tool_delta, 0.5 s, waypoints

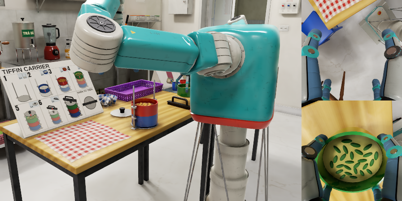R 212 382 1524, 1 100 0, -20 1 -98, 114, tips 0 -62 124, 64 0 124, 0 65 123, -63 0 123. L -110 145 839, 0 100 1, 40 -1 92, 126, tips 0 73 123, 73 0 123, 0 -73 123, -73 0 123. Base. Camera 469, 0 29 96, 100 0 0

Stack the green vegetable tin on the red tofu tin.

R461590416500500538485t500546494i430502481m500429482r569502480 L501500501501500501500 B500500500
